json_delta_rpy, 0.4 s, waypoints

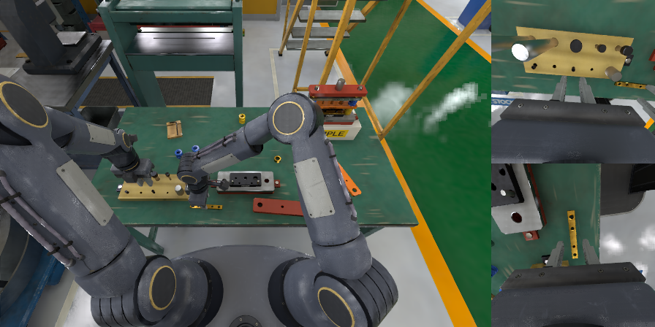R 350 150 60, 0 -1 -100, -100 5 0, 36. L 399 362 109, 0 0 -100, 0 -100 0, 24. Base. Head 0 56. Camera 44 2 764, 56 0 -83, 0 -100 0

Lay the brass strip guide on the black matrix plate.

{"right": {"position": {"x": -0.2, "y": 4.0, "z": -46.9}, "rotation": {"roll": 0.5, "pitch": -0.4, "yaw": -0.1}}, "left": {"position": {"x": 0.1, "y": -0.5, "z": 0.1}}, "base": {"forward": 0.2, "left": 0.0, "turn_left": 0.0}}
